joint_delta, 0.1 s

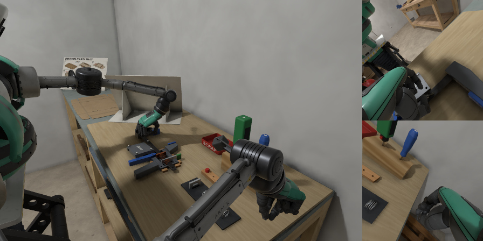R joints 34 66 -18 93 63 -67 11, 546 -440 123, 0 1 -100, 100 0 0, 0, tips 15 41 124, 23 50 125, 6 50 125, -10 41 61, -21 40 54. L joints 89 13 -100 45 103 -114 -159, 516 163 58, 1 6 -100, 97 -24 -1, 5, tips 18 -32 107, 18 -61 108, 6 -43 74, -10 -41 66, -21 -39 60. Torso joints 280. Base. Camera 188 -630 508, 50 77 -40, 84 -54 0

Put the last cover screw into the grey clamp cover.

R499501501501501501500500t500503500i500498500m500499500r500500500l501500500 L484492499485490513494501t499500499i499500500m500500500r500500500l500500500 B500500500
